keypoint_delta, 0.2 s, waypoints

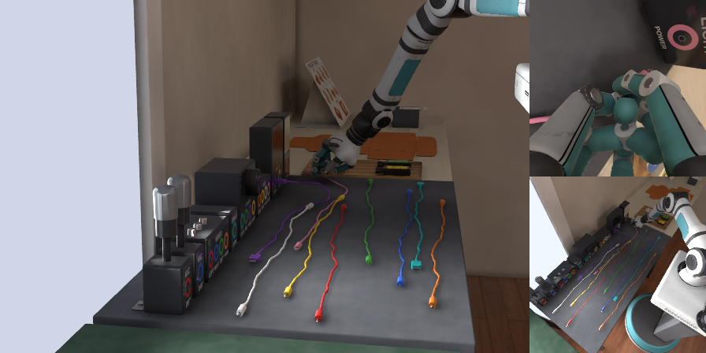R 155 497 2296, -60 74 30, 23 -21 95, 12, tips 0 13 126, 9 -6 144, 4 11 145, 15 -10 105, 22 8 82. Base. Camera 519, 0 21 98, 100 0 0

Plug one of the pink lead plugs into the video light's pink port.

R500496500499502491503498507t500515474i494508495m499490496r498493488l498498512 B500500500
